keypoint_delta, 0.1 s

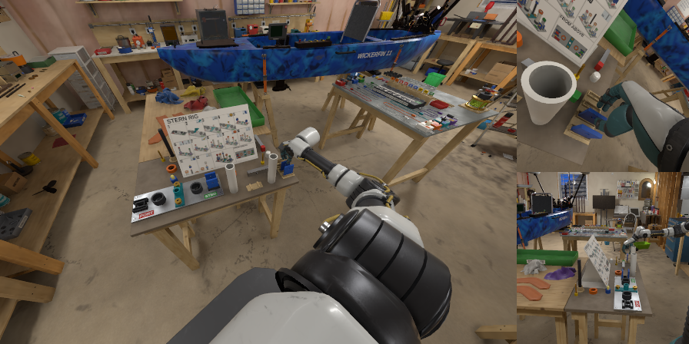R 141 601 647, 0 100 -1, -36 1 93, 20, tips 14 30 124, 24 64 125, 7 64 125, -10 41 66, -21 39 60. Base. Head -41 47. Camera 1546, 0 73 68, 100 0 0

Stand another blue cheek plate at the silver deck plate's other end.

R500516500501500497497499505t500500500i500500500m500500500r500500500l501500499 B500500500 E501500
